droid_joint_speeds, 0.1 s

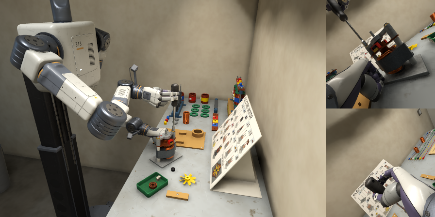R joints 56 12 -98 115 152 109 -6, 493 62 314, 81 56 -18, 57 -82 1, 25, tips 18 23 124, 27 64 126, 10 64 125, -10 43 56, -22 41 51. L joints -21 -4 -10 95 -12 2 4, 465 90 17, 63 -11 -77, -76 13 -64, 0, tips 21 -44 80, 17 -48 125, 6 -44 74, -10 -41 66, -22 -39 60. Torso joints 906. Base. Camera 668 -846 644, -22 89 -39, 97 24 -1

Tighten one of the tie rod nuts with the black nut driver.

[-0.18, 0.27, 0.12, 0.20, -0.25, -0.48, -0.13, 0.89, -0.010, -0.050, 0.030, 0.010, 0.030, 0.010, 0.000, 0.020, 0.010, 0.000, 0.000, 0.000, 0.000, 0.000, 0.000, 0.00, 0.00, 0.00, 0.00, 0.00, 0.00, 0.00, 1.00, 0.000, 0.000, 0.000, 0.000, 0.000, 0.000, 0.000, 0.000, 0.000, 0.000, 0.000, 0.000, 0.000, 0.000, 0.000, 0.001, 0.000, 0.000, 0.00]
